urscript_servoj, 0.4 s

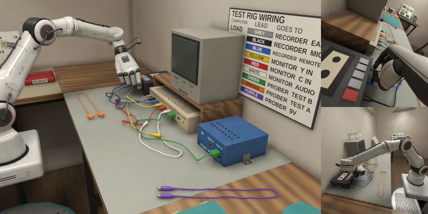R joints -28 35 71 -69 107 101, 688 167 35, 22 0 -97, -12 -99 -2, 0, tips 19 53 154, 26 81 158, 9 64 89, -15 61 80, -32 59 72. Torso joints 355. Base. Camera 223 -1093 519, 39 83 -40, 90 -43 0
servoj([-0.4912, 0.6093, 1.2375, -1.2087, 1.8604, 1.7694])
rq_move(255)
set_thumb([0.019, 0.053, 0.154])
set_index([0.026, 0.081, 0.158])
set_middle([0.009, 0.064, 0.089])
set_ring([-0.015, 0.061, 0.080])
set_little([-0.032, 0.059, 0.072])
set_torso([0.355])
set_base([0.000, 0.000, 0.0000])

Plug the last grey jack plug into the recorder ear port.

servoj([-0.5289, 0.4696, 1.4925, -1.1960, 1.6124, 1.9726])
rq_move(246)
set_thumb([0.025, 0.048, 0.154])
set_index([0.025, 0.084, 0.157])
set_middle([0.009, 0.064, 0.100])
set_ring([-0.015, 0.058, 0.089])
set_little([-0.030, 0.056, 0.081])
set_base([0.000, 0.000, -0.0002])
